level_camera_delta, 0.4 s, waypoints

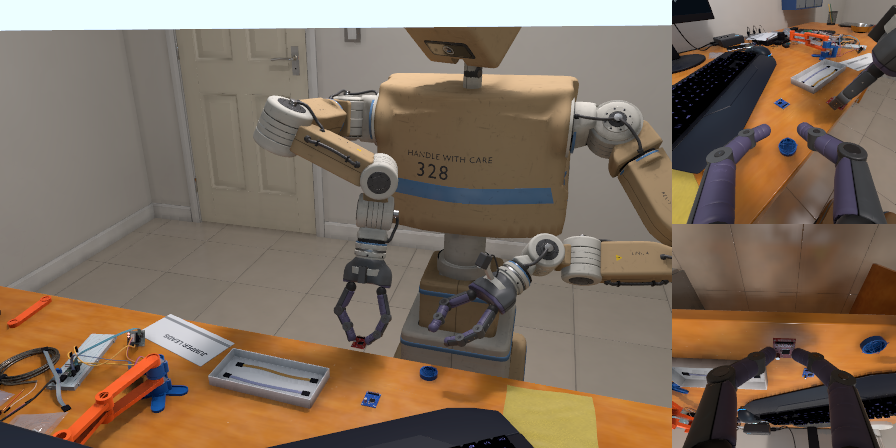R 24 626 919, -15 92 -37, 93 0 -36, 17, tips 0 -17 146, 0 17 146. L 169 585 861, -82 42 -39, -43 0 90, 30, tips 0 23 146, 0 -23 147. Camera 672, -1 40 92, 100 4 0

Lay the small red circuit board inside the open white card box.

R500491500500500500485t500503499i500496499 L500501500500500500499t500500500i500500500
